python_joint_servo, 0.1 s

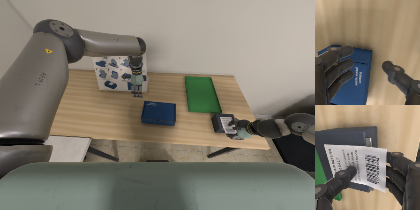R joints 99 104 -124 130 -51 -26 -71, 358 -448 87, 34 -2 -94, -94 4 -34, 33, tips 0 -26 145, 23 25 147, 0 24 147, -23 24 147. L joints 103 7 -130 65 -69 36 -41, 595 122 148, -20 3 -98, 97 -11 -20, 46, tips 0 33 145, 23 -31 146, 0 -31 146, -23 -31 147. Torso joints 783. Base. Head 0 56. Camera 126 -3 697, 56 0 -83, 0 -100 0
right.servo_j([1.724, 1.809, -2.164, 2.273, -0.896, -0.458, -1.239])
right.gripper.move(0.033)
right.move_thumb(0.000, -0.026, 0.145)
right.move_index(0.023, 0.025, 0.147)
right.move_middle(0.000, 0.024, 0.147)
right.move_ring(-0.023, 0.024, 0.147)
left.servo_j([1.799, 0.122, -2.263, 1.128, -1.197, 0.632, -0.711])
left.gripper.move(0.046)
left.move_thumb(0.000, 0.033, 0.145)
left.move_index(0.023, -0.031, 0.146)
left.move_middle(0.000, -0.031, 0.146)
left.move_ring(-0.023, -0.031, 0.147)
torso.move(0.783)
base.move(0.000, 0.000, 0.000)
head.move(-0.002, 0.977)

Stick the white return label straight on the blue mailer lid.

right.servo_j([1.724, 1.818, -2.157, 2.281, -0.906, -0.457, -1.238])
right.gripper.move(0.025)
right.move_thumb(0.000, -0.022, 0.145)
right.move_index(0.023, 0.020, 0.147)
right.move_middle(0.000, 0.019, 0.147)
right.move_ring(-0.023, 0.019, 0.147)
left.move_thumb(0.000, 0.033, 0.144)
left.move_index(0.023, -0.030, 0.146)
left.move_middle(0.000, -0.030, 0.146)
left.move_ring(-0.023, -0.030, 0.147)
